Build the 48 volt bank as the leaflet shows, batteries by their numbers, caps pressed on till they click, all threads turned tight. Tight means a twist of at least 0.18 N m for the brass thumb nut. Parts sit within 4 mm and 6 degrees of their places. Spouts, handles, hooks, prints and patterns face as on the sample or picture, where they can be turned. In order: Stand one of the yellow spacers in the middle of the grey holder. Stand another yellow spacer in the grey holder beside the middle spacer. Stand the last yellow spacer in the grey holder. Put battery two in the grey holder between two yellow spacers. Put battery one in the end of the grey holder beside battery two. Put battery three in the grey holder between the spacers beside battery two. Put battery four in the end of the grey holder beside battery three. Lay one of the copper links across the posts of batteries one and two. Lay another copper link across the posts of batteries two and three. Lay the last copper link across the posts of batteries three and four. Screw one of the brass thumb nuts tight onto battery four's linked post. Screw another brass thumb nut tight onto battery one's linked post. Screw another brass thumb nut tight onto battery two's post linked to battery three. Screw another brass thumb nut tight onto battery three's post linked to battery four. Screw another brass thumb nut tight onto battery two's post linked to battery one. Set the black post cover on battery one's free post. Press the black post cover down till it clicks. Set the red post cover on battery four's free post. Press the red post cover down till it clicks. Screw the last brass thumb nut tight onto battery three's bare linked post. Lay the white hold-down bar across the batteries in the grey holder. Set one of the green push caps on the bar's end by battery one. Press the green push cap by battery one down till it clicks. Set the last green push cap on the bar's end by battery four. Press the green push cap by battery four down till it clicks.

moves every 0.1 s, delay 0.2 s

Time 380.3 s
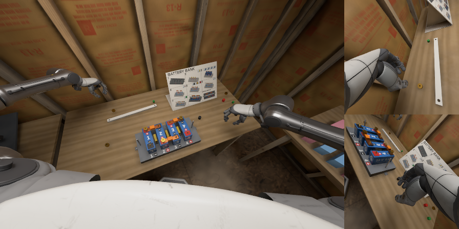C555 R582638335500600501422500563029t515528634i526573635m507573635r489544571e649567249 L377636387500600499450499414028t515471634i526427636m507428635r489457571e353554285 E505555

L500503499t499503500i500497500m500497500
L500511499
L500523499
L501537499
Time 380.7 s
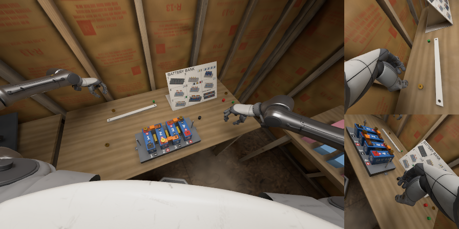C555 R582638335500600501422500563029t515528634i526573635m507573635r489544571e649567249 L377637387500600500450500414031t515473634i526426636m507426635r489457571e353556285 E505555

L501549499
L501555499
L500553498
L500547498e516530511
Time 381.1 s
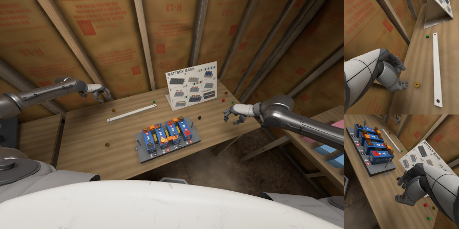C555 R582638335500600501422500563029t515528634i526573635m507573635r489544571e649567249 L377651387500600500450500414034t514474634i526424636m507425635r489457571e355564287 E505555

L501537499
L501524499
L501513499
L500505499
